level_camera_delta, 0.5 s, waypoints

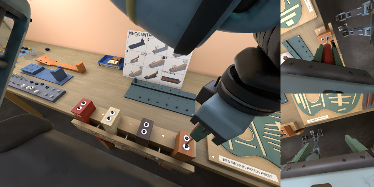R 404 146 -38, 0 100 0, 94 0 -34, 110. L 138 227 90, -1 100 0, -82 -1 -57, 26. Base. Head 20 48. Camera 448, 0 74 67, 100 0 0

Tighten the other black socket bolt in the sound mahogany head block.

R500500500 L500502499500500500474 B500500500 E500500
